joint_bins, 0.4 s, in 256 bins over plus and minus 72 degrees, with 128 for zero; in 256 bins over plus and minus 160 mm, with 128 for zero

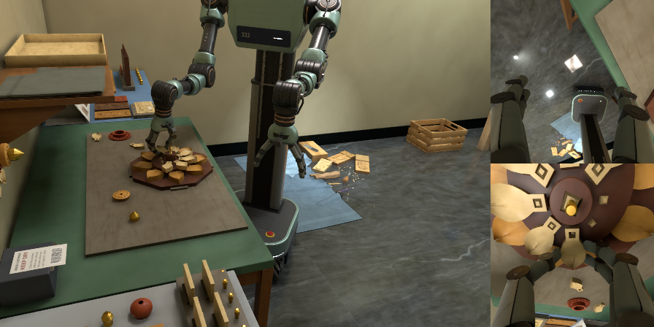R joints 26 -3 73 -12 -103 26, 538 -252 73, -8 -16 -98, 89 -45 0, 30, tips 0 -24 145, 12 23 146, -12 23 146. L joints 50 0 48 0 -98 90, 656 237 160, 0 0 -100, 0 -100 0, 126, tips 0 75 145, 12 -74 147, -12 -74 147. Torso joints 773. Base. Camera 1687 456 720, -84 -27 -47, -33 94 5

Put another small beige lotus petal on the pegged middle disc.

128 128 126 129 131 128 31 128 128 128 128 128 128 128 128 128 128 128 127 128 128 128 255 128 128 128 128 128 128 128 128 128 128 128 128 128
